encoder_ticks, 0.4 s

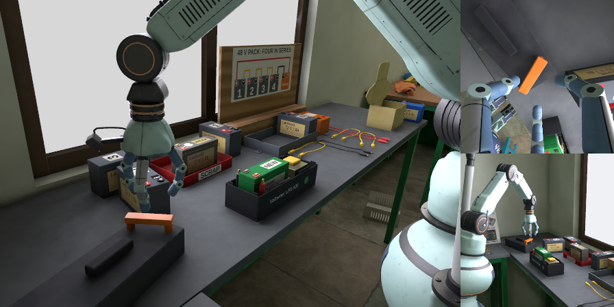R joints -44 32 91 -8 49 92, 372 381 131, 0 1 -100, 74 -68 0, 66, tips 0 -41 147, 35 20 147, -36 21 147. Torso joints 247. Base. Camera -140 639 438, 69 -62 -37, -65 -76 4
1542,2416,3088,1954,2611,3093,66,0,-41,147,35,20,147,-36,21,147,247,0,0,2048

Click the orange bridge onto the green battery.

1545,2417,3094,1956,2598,3091,67,0,-41,147,36,20,147,-36,21,147,247,0,0,2048
